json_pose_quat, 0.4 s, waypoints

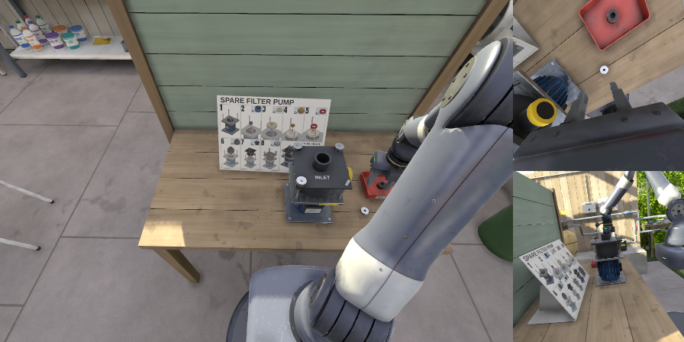R 427 -215 179, 0 1 -100, -25 -97 -1, 44. Base. Camera 14 156 799, 59 2 -81, 4 -100 0
{"arm": {"position": [0.427, -0.215, 0.179], "rotation": [0.004, -0.992, 0.127, 0.002], "gripper": 0.044}, "base": [0.000, 0.000, 0.000]}

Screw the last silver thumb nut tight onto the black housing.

{"arm": {"position": [0.422, -0.232, 0.086], "rotation": [0.003, -0.991, -0.137, 0.001]}}
